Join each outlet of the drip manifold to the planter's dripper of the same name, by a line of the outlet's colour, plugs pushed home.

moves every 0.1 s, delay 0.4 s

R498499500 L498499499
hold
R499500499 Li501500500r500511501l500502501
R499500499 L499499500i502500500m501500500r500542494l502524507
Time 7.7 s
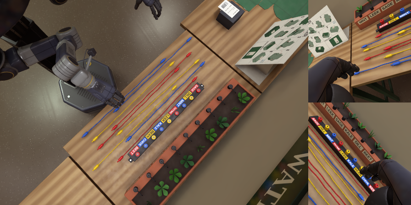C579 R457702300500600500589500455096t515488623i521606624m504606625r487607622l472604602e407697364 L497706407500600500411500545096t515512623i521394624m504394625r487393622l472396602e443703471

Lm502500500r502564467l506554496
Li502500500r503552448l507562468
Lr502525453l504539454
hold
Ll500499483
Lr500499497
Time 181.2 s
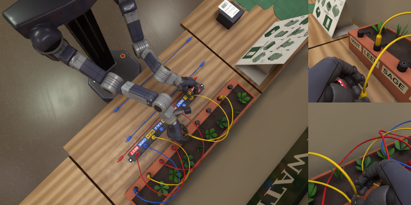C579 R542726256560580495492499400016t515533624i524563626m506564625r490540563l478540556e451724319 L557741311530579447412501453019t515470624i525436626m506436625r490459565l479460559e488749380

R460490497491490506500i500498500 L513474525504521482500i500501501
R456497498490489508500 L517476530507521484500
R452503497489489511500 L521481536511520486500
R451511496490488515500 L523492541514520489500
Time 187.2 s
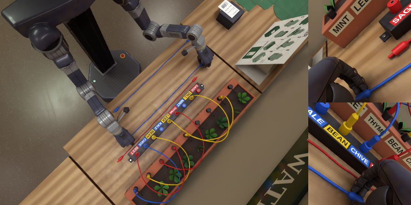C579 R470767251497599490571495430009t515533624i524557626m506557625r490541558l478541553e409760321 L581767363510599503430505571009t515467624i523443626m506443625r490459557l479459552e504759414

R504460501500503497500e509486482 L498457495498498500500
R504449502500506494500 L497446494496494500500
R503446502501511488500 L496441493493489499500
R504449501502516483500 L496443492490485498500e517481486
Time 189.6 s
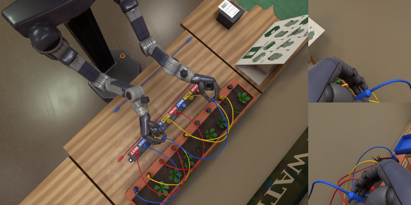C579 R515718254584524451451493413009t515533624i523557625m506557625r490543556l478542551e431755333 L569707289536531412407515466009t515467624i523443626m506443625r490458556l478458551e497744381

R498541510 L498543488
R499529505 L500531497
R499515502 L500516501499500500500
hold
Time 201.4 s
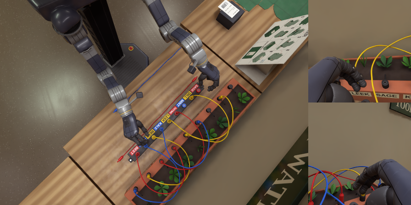C579 R500715255560565453491447416021t515529624i524565625m506565625r490540566l479539560e441756343 L572714314498592461405511530021t515471624i523435625m506435625r490460566l479461559e531725396

hold
hold
hold
hold
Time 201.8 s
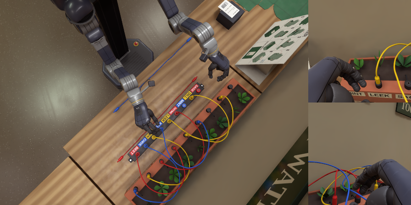C579 R509715264559565453491447416021t515529624i524565625m506565625r490540566l479539560e450756351 L581714323498592460405511530021t515471624i523435625m506435625r490460566l479461559e539725404

hold
hold
hold
hold
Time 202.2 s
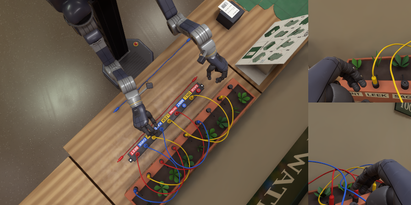C579 R507716262560565453491448415021t515529624i524565625m506565625r490540566l479539560e449756351 L579714321499592461405511530021t515471624i523435625m506435625r490460566l479461559e538725404

hold
R492499494497497503500 L496503505502502499500
R482499484495494507500 L492507510504504499500
R471501474494490513500 L488513514507506498500
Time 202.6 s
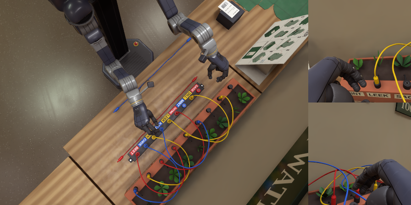C579 R507716262560565453491447415021t515529624i524565625m506565625r490540566l479539560e449756351 L579714322499592461405511530021t515471624i523435625m506435625r490460566l479461559e538725404

R464504468494487518500 L486518517509508497500
R460507465495486520500 L486521517510510497500
R460510467498486522500 L488523517511510497500
R463513471501487523500 L490524515511509497500
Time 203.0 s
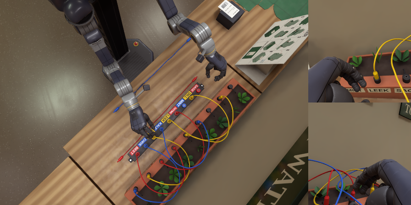C579 R500716256556569454505442418021t515529624i524565625m506565625r490540566l479539560e444755346 L576718325498594467407511536021t515471624i523435625m506435625r490460566l479461559e538728405

R466515473503488523500 L491524513510510497500
R469518475506489523500 L493524511510510496500
R471520477509490523500 L494524510509509496500
R472525478511491522500 L495526508509509495500
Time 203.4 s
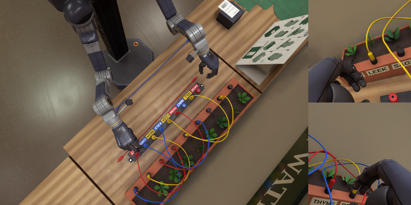C579 R482722241539584463540448424021t515529624i524565625m506565625r490540566l479539560e434746332 L571728333500598482414509551021t515471624i523435625m506435625r490460566l479461559e538735410

R472532479511493520500 L495528507509509495500
R475540483508495515500 L496529506506507496500
R480544487505498509500 L498529505503504497500
R488538493502500504500 L499524504
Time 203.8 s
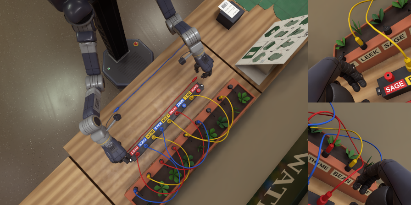C579 R467732230512597480566477428021t515529624i524565625m506565625r490540566l479539560e428731320 L568740337506600497423506564021t515471624i523435625m506435625r490460566l479461559e537741415

R495527499500500501500 L499516503
R499514502 L500508502
R500503502
R500499501
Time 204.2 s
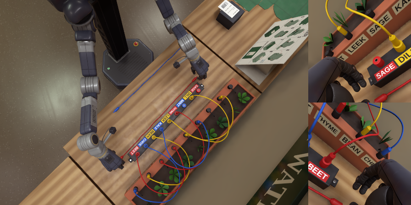C579 R458750224498599490571495430021t515529624i524565625m506565625r490540566l479539560e426726317 L567752339510599503428506570021t515471624i523435625m506435625r490460566l479461559e534747420

hold
hold
hold
hold
R500498502
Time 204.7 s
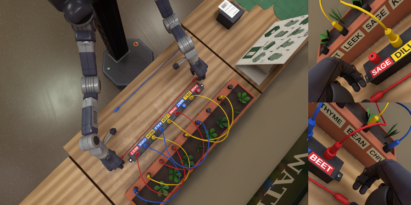C579 R457754224498599490571494430021t515529624i524565625m506565625r490540566l479539560e426727318 L567754339510599502428506569021t515471624i523435625m506435625r490460566l479461559e534749421

R501498503 L500499502
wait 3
R501509501 L499503502496501496500
R503519501500499500500 L498507503492501492500
R504522501 L497511504490501490500
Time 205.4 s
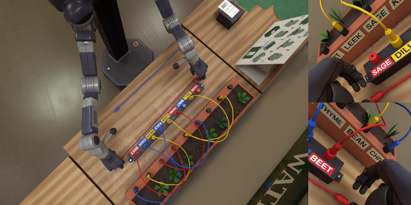C579 R458754225498599490571494430021t515529624i524565625m506565625r490540566l479539560e426728318 L567754339510599502428506569021t515471624i523435625m506435625r490460566l479461559e534749421

R503519501500499500500 L496513504490501490500
R502515502 L497515503493501492500
R501510502 L498516502495500495500
R500506501 L499514502
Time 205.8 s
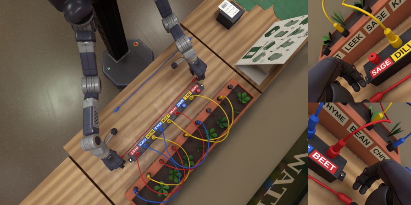C579 R458760224498599490572495431021t515529624i524565625m506565625r490540566l479539560e426729319 L567756339518598494430517569021t515471624i523435625m506435625r490460566l479461559e530755427

R500503501 L500511502
L500507501
L500504502
L499502502504500504500
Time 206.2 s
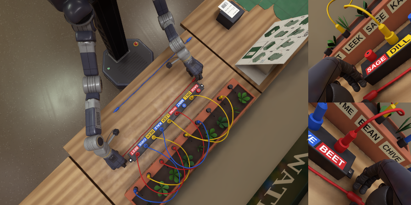C579 R459766224498600490572495431021t515529624i524565625m506565625r490540566l479539560e427730320 L566763340527595484433531567021t515471624i523435625m506435625r490460566l479461559e525761435

L498501504508500508500
L496501504508501509500e512490489
L496503505508500508500
L496504505508500508500i500502500
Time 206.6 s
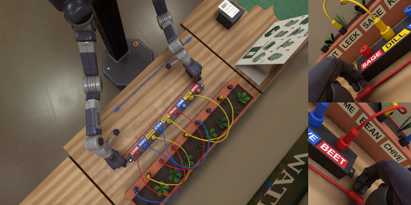C579 R459767224498600490572495431021t515529624i524565625m506565625r490540566l479539560e427730320 L566766340527595485433530568020t515470624i523435625m506435625r490460566l479461559e525760434

L495505505508500508500
Rt500504500i500495500m500496500 L497505505t500496500i501500500m500501499
Li501500500
Rt500504500i500495500m500495500 L498506503t500496500i500501500
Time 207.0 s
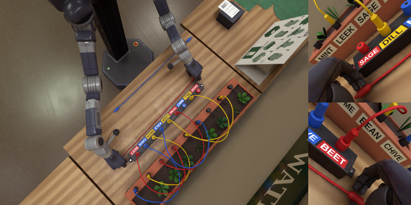C579 R459767224498600490572495431021t515529624i524565625m506565625r490540566l479539560e427730320 L564765341516599496430514570023t515471624i524433625m506433626r490460566l479461559e530756429

Rt500504500i500494500m500495500 Lt500496500i499500500m500501500
Rt500504500m500495500
Rt500499500i500499500m500495500 Lt500497500m500501500
Rt501507498i499496499m500498499l500500499 Lt500497500i501500500
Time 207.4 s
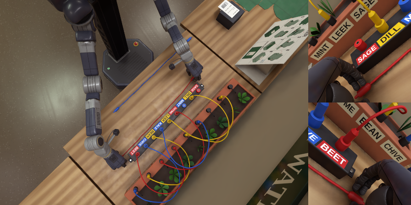C579 R459767224498600490572495431015t515531624i524561626m506562625r490540566l479539560e427730320 L564765342511599501430507571020t515468624i524432625m506433625r490460566l479461559e530755428

Rt502515495i499493497m500495497r500500497l500500497 Lt500497500
Rt502522492i498490496m500493495l501500497 Lt500497500
Rr500500497 Lt500497500i500499500
Ri498489496m499491496r500500497l501501498 Lt500497500
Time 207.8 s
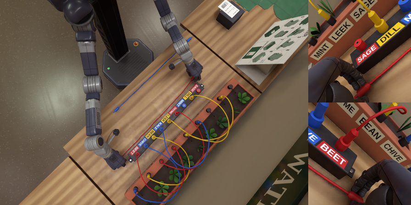C579 R459767224498600490572495431012t515531625i524558626m506558626r490540566l479539560e427730320 L564765342511599501430507571018t515464624i523431625m506432626r490460566l479461559e530755428

Rl501501498 Lt500497500
Rr500500497l500500498 Lt499497500i500499500
Rr500500497l500500498 Lt500498499i500501500m500504499r500500499
Lt500496498i500503500m500505498r500500498l500500499
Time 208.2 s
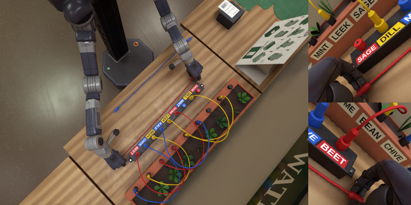C579 R459767224498600490572495431009t515534624i524558626m507558625r490540563l479539557e427730320 L564766342511599501430507571015t516461624i524430625m507432626r490460566l479461559e530755428

Rr500501498l500501498 L499503502501500501500t501495498i500505500m500506499r500500497l500499498
Lt501494498r500500497l501500497
Lt501493498m499505499r500500497l501499497
Rr500501498l500501499 Lt501492497i499504499r500500497
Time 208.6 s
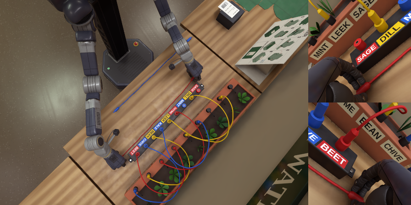C579 R459767224498600490572495431009t515534624i524557626m506558625r490540559l479540554e427731320 L563767343510599502430506571011t515458624i524429625m507433625r490460566l479461559e530755428

Lt501490497i499506499m500506498l500499498
Lt501490496r500499498
Rr499502499l500501499 Ll500499498
Lr499499498
